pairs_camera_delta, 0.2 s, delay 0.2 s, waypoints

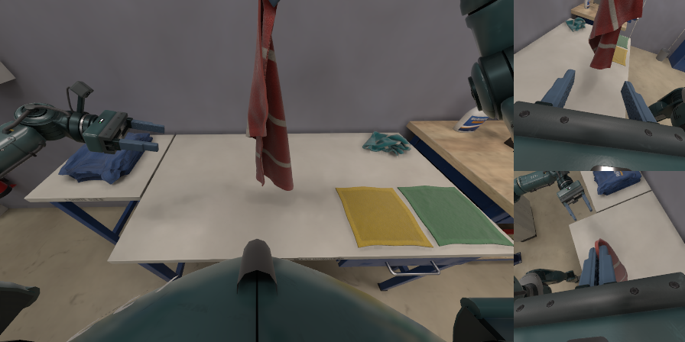R 30 -286 276, -70 42 58, 15 -71 69, 3. L -256 -86 435, 94 9 34, 18 70 -69, 71. Base. Head 0 46. Camera 1434, 0 -70 -72

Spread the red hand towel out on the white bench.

R: position x=+0 y=+0 z=+0 rotation rx=+0.0 ry=-0.1 rz=+0.0 grip=-3 | L: position x=+0 y=+0 z=+0 rotation rx=-0.3 ry=-0.4 rz=+0.2 | base forward=+0 left=+0 turn_left=+0.0 | head pan=-0.1 tilt=+0.0
